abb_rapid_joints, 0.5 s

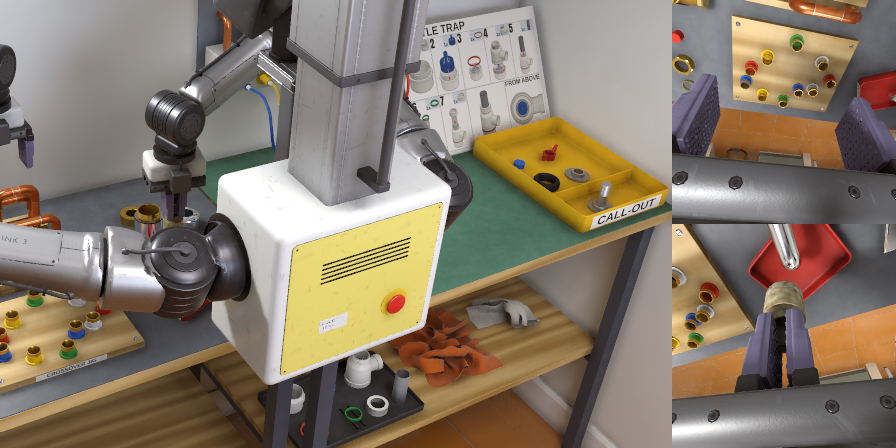R joints 118 1 -100 113 113 -72 117, 318 97 188, 1 0 -100, -19 -98 0, 8. L joints 115 67 -91 113 107 -106 47, 430 360 277, 0 0 -100, 0 -100 0, 94. Torso joints 384. Camera -998 779 1172, 65 -51 -56, -56 -82 11
T_ROB_R: MoveAbsJ [117.6,1.3,-99.9,113.2,112.6,-72.0,116.9], vmax, fine, tool0;
T_ROB_R: g_MoveTo 8.1;
T_ROB_L: MoveAbsJ [114.5,67.5,-91.5,112.5,107.3,-105.6,47.3], vmax, fine, tool0;
T_ROB_L: g_MoveTo 94.0;
Set_torso [384.2];

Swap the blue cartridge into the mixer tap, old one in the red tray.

T_ROB_R: MoveAbsJ [113.4,-5.1,-106.7,119.7,102.9,-62.9,133.2], vmax, fine, tool0;
T_ROB_R: g_MoveTo 0.0;
